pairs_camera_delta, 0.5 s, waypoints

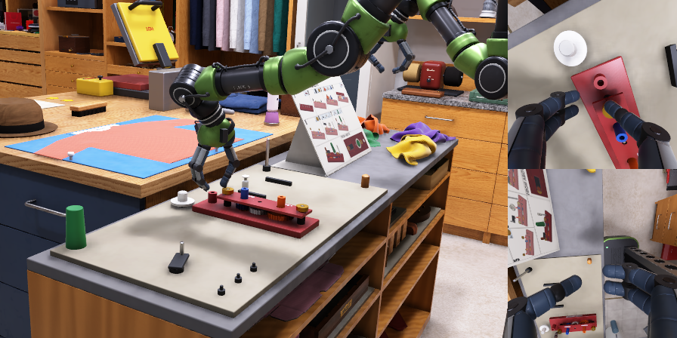R 378 -269 1615, 0 97 24, 88 11 -45, 25, tips 0 -22 129, 12 21 131, -12 21 131. L -93 30 1346, -6 97 25, 85 -8 52, 34, tips 0 25 145, 12 -26 147, -12 -26 147. Base. Camera 480, 5 -96 -27

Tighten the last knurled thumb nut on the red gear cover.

R: position x=-1 y=+0 z=+1 rotation rx=-0.1 ry=+0.0 rz=-0.1 grip=+1 thumb thumb_x=+0 thumb_y=+0 thumb_z=+0 index index_x=+0 index_y=+0 index_z=+0 middle middle_x=+0 middle_y=-1 middle_z=+0 | L: position x=+29 y=+11 z=+8 rotation rx=+3.6 ry=-66.6 rz=-18.3 grip=+2 thumb thumb_x=+0 thumb_y=+2 thumb_z=+0 index index_x=+0 index_y=+0 index_z=+0 middle middle_x=+0 middle_y=+1 middle_z=+0 | base forward=+0 left=+0 turn_left=+0.0
